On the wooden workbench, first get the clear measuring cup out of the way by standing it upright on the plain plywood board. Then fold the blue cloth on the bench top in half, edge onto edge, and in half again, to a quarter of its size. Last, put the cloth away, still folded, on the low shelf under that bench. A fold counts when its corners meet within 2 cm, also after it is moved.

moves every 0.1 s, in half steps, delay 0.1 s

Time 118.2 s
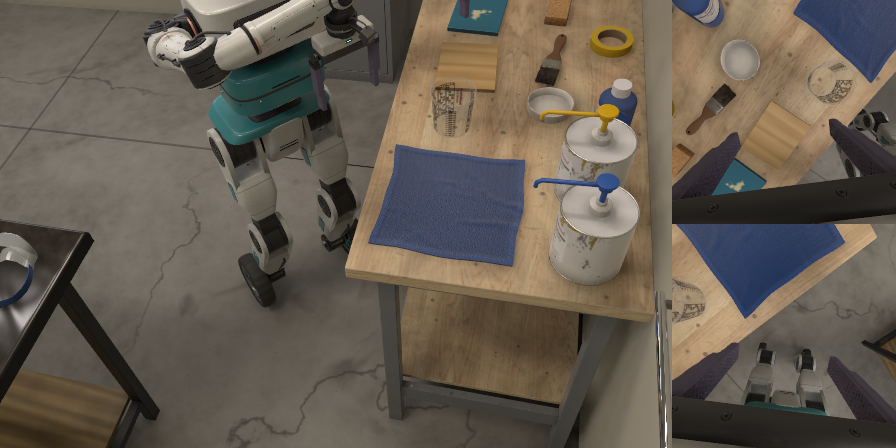C550 R480757558500600500414500449128e413704527 L565740610500600500414500449128e537688677

hold
L498506498496502499500
L493512491492506499500
L486524482484512498500
L480538473477520495500
L476546468471524494500
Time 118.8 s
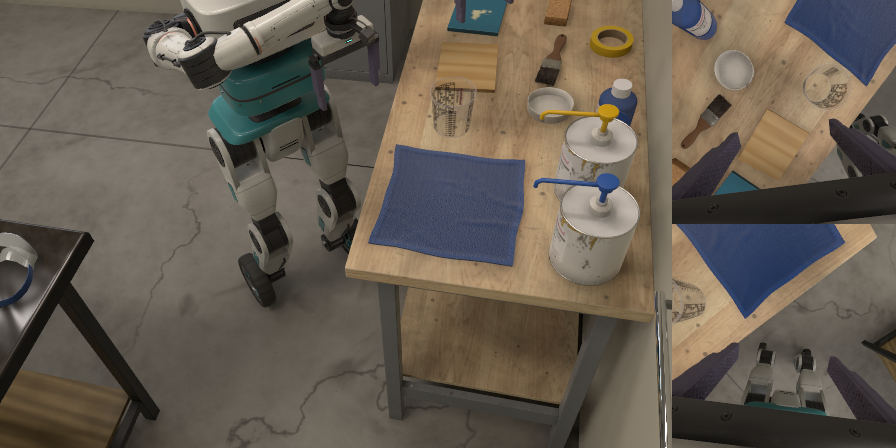C550 R480757558500600500414500449128e413704527 L563744607501600491411497455128e538692681

L475548466466524495500
L476542470470522496500
L478532473479518495500
L481524475484514496500e498532516
L484522482484514498500e473480533
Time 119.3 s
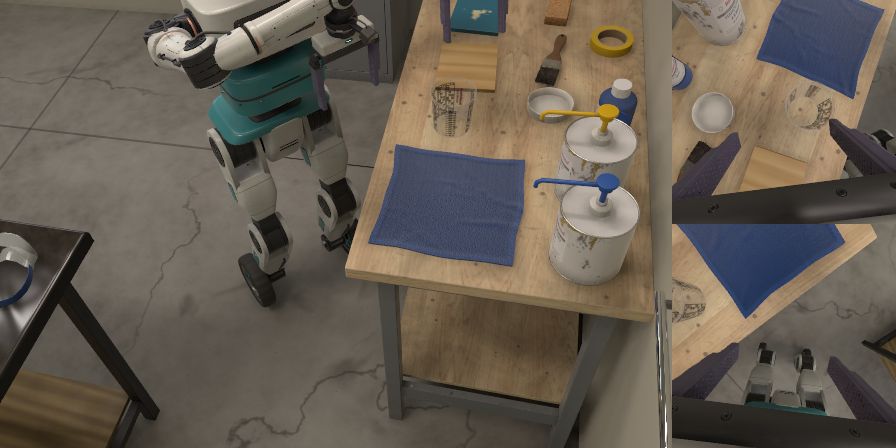C550 R480757558500600500414500449128e413704527 L556755598502594465403493476128e545720690

L482526481480516497500e463474543
L476538472472520496500
L472546468468524495500
L470546467467526493500
L468544469467524493500
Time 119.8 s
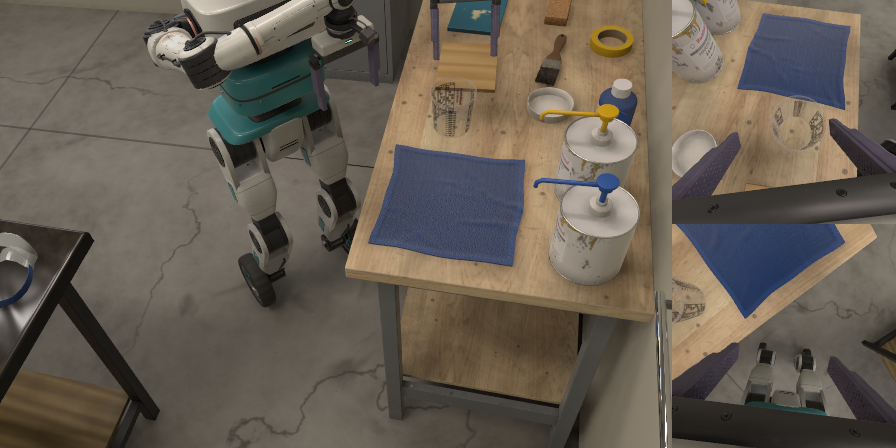C550 R480757558500600500414500449128e413704527 L550765591497583444400494497128e536716700

L470542469468524495500
L475536474474520496500
L482526481482514495500
L489514490490508497500
L496506497496504499500
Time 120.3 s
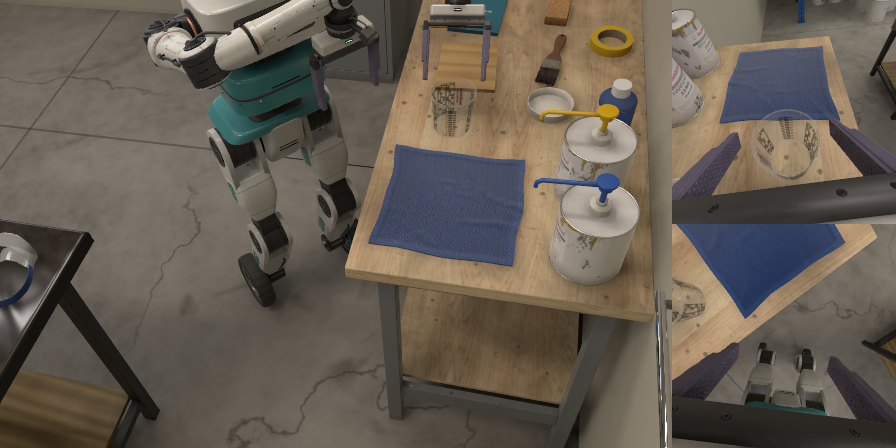C550 R480757558500600500414500449128e413704527 L543774584488568427401500516128e532718705

hold
L500500500
hold
L498504498
L499512492
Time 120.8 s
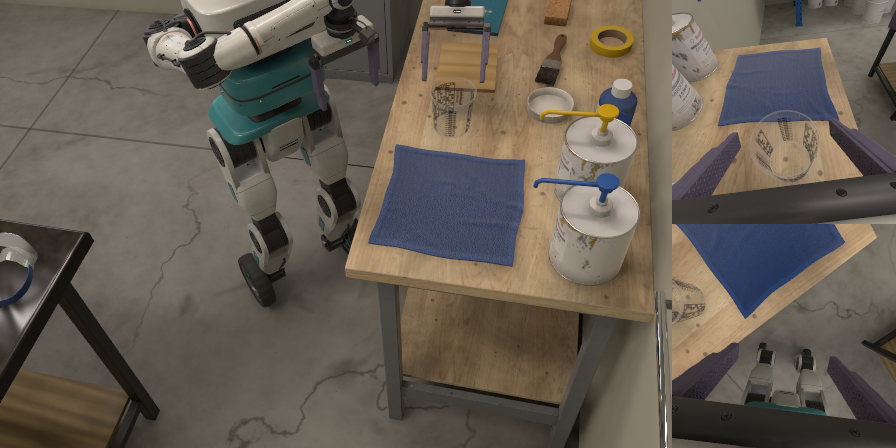C550 R480757558500600500414500449128e413704527 L543775584488567427401500517128e532718705

L498524486
L497538477
L496546473
L496548471500498500500
L497540475
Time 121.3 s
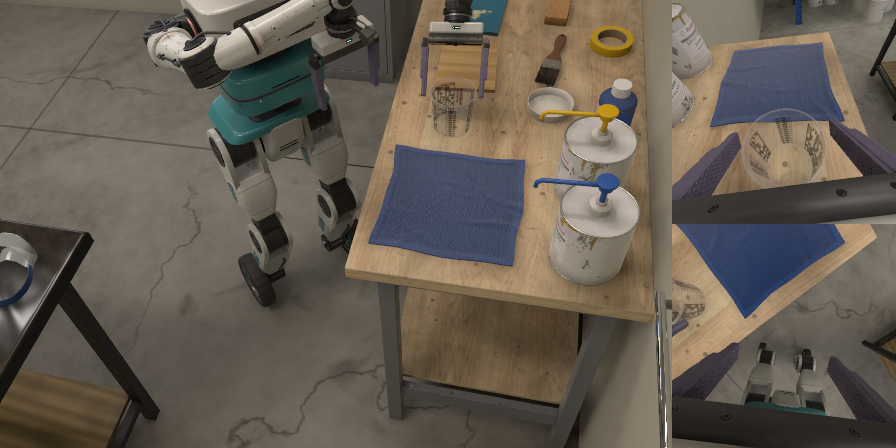C550 R480757558500600500414500449128e413704527 L542784578487567427401500517128e537721700

L496528483
L497516492
L500506498
L500502500
hold
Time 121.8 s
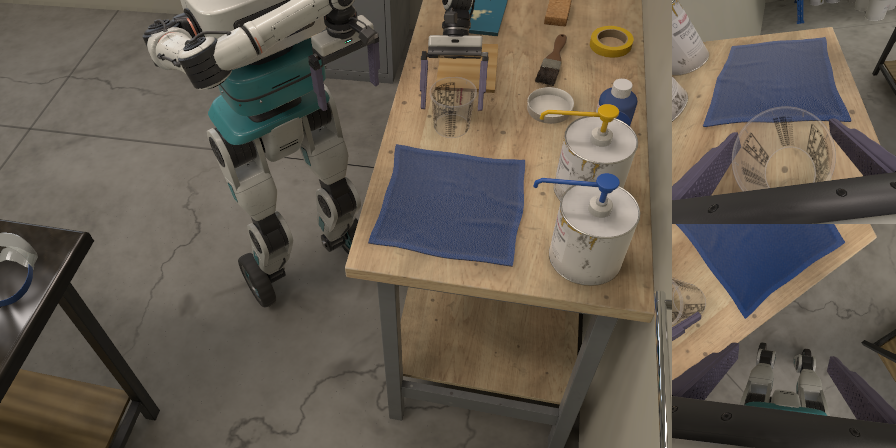C550 R480757558500600500414500449128e413704527 L542789575488567427401500516128e541723696

L500500500500500500497
hold
hold
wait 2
L500500500500500500497
hold
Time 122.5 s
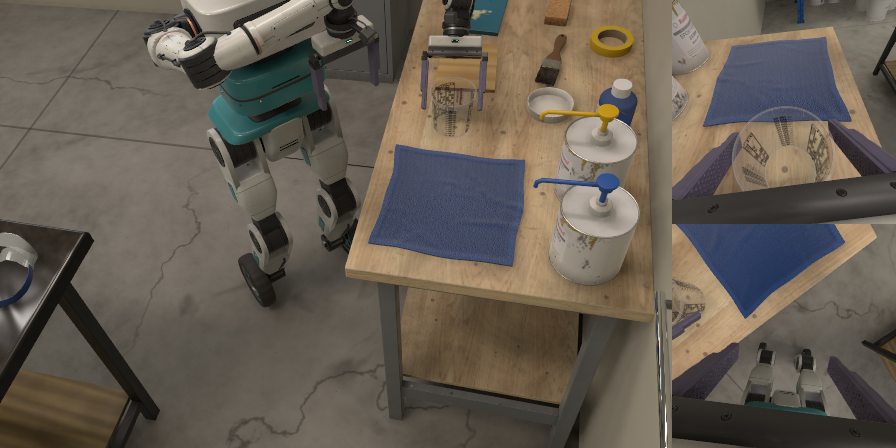C550 R480757558500600500414500449128e413704527 L542789575488567427401500516122e541723696

L500500500500500500497
hold
L500500500500500500497
hold
L500500500500500500497
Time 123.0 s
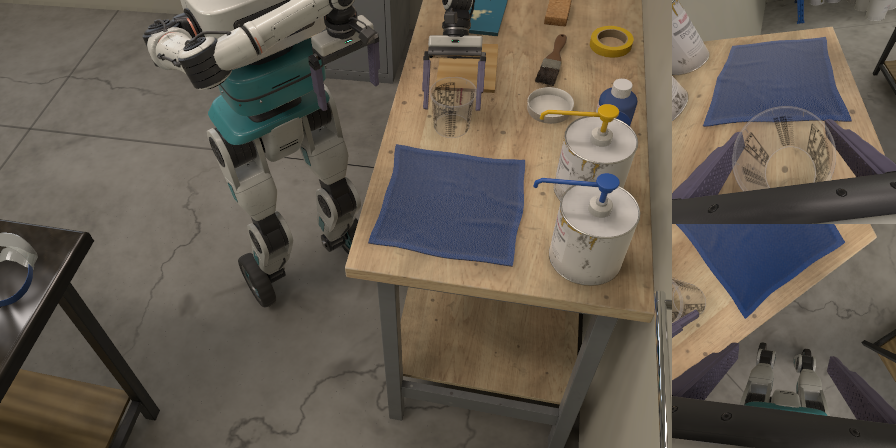C550 R480757558500600500414500449128e413704527 L542789575488567427401500516116e541723696

hold
L500500500500500500497
hold
L500500500500500500497
hold
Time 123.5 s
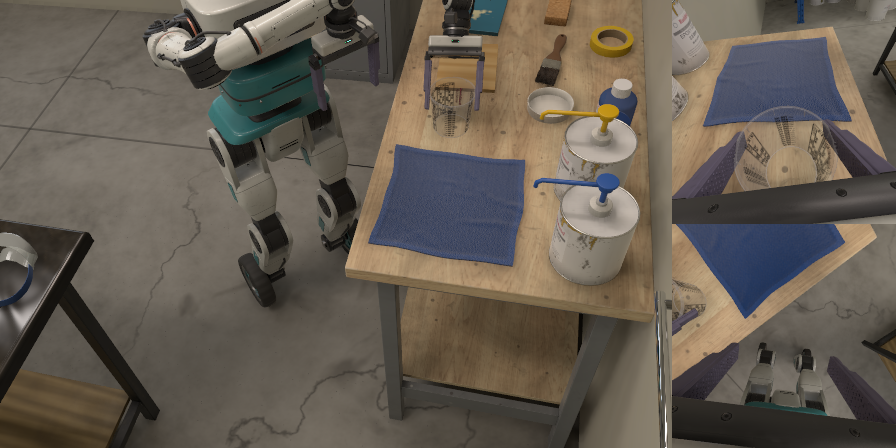C550 R480757558500600500414500449128e413704527 L542789575488567427401500516108e541723696

L500500500500500500497
hold
hold
L500500500500500500497
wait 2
R500506488498504500495 L501488504
R502514470496508499483 L502474512500502500500
R503524448494516497500 L506464525500506500500
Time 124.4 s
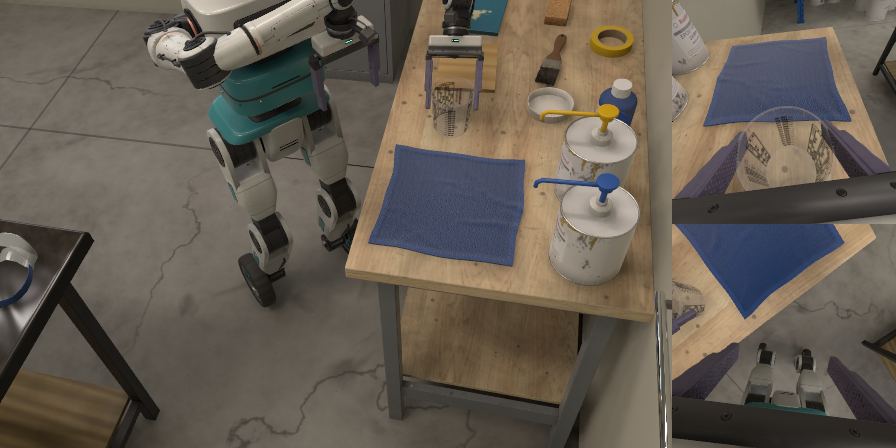C550 R480758557500600499413500450128e413704527 L542788575488567427401500516105e541723697

R504532430493522495478 L508462540500510500500
R503536420493524495500 L512472558500520500500
R504538418490524497486 L514484571500530500500
R506538416490526497500 L515494577500534500500
R506538414490526497487 L515498579500536500500
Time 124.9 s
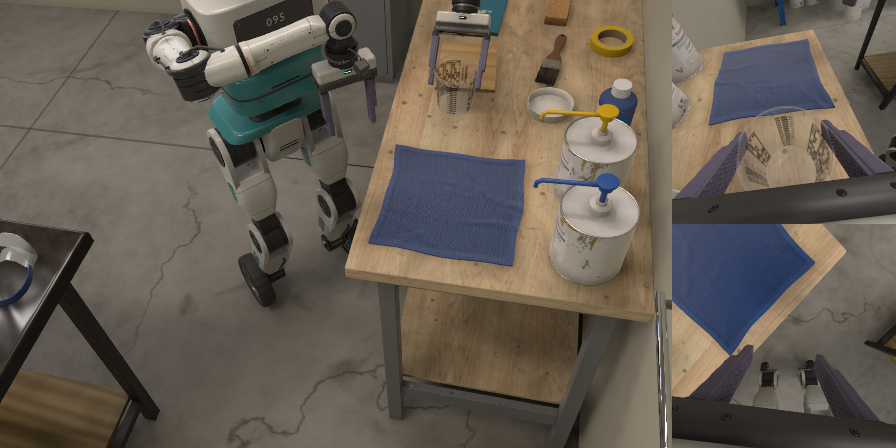C550 R481766538502600493405500468084e408708523 L544780588477567429405500531105e533721705

R504540414490526497500 L513500581500536500500
R504540414489526494486 L514502583502536500500
R504538414489524494500 L516502585502536500500
R504538416491524495488 L516500583502536500500
R503536420490524497500 L516502583502536500500
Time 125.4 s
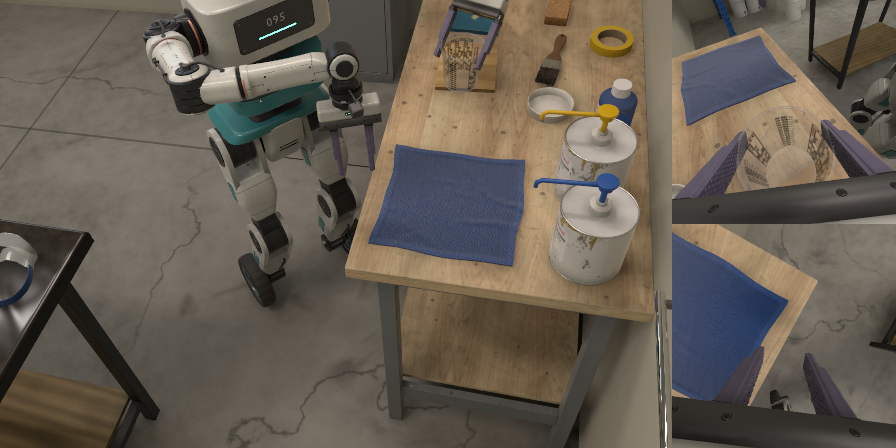C550 R482777514503598483400502492057e405714520 L549780611455567441420500560105e531722707

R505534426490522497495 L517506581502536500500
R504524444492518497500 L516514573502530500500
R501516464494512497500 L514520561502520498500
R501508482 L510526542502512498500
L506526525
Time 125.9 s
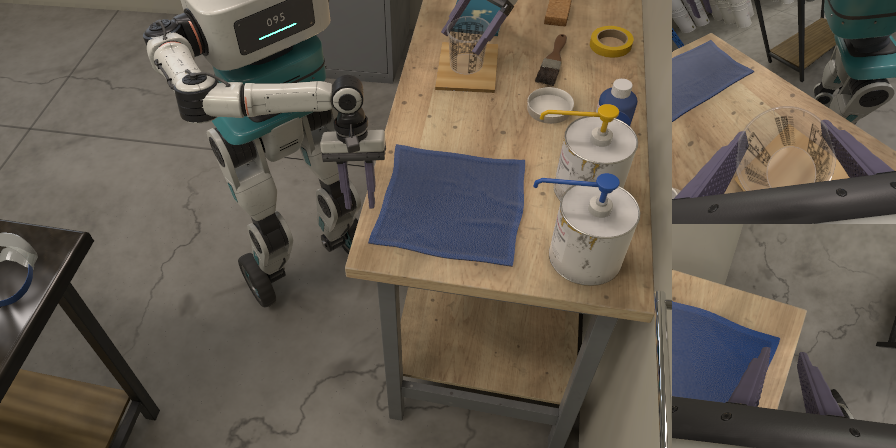C550 R483785497502597476401505511040e407718519 L553782631440567455440500580105e533724705

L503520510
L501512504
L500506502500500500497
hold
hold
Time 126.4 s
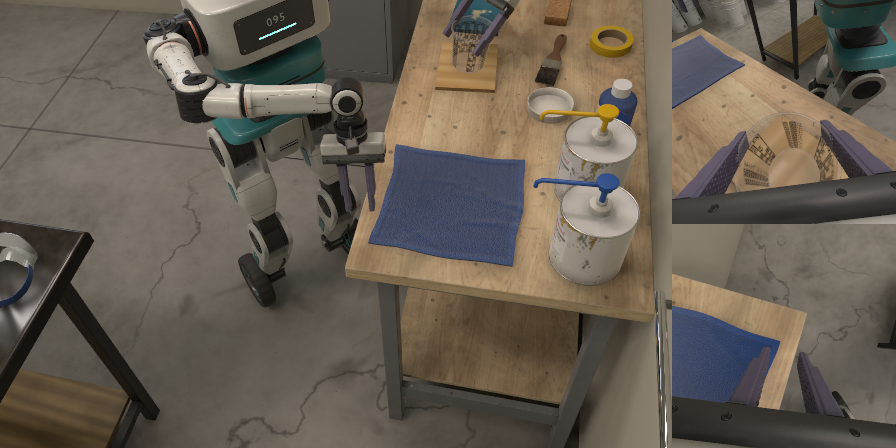C550 R483785496502597475401505511040e407719519 L554786635439567457442500582104e534724704

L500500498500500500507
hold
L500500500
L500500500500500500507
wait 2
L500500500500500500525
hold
